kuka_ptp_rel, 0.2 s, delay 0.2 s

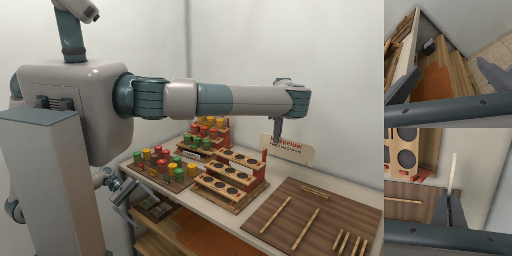R joints 79 63 -84 76 -94 85 -56, 629 -563 1103, 0 0 -100, 94 -35 0, 5. L joints -24 2 -16 111 -121 83 -123, 209 -79 869, -15 -89 -44, -78 38 -50, 128. Torso joints 919. Base. Camera -537 -611 1629, 85 35 -38, 37 -93 -2

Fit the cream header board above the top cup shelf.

R: PTP_REL {A1 1.98, A2 -1.62, A3 0.26, A4 5.02, A5 0.68, A6 2.42, A7 6.61}
R: GRIP(0.0)
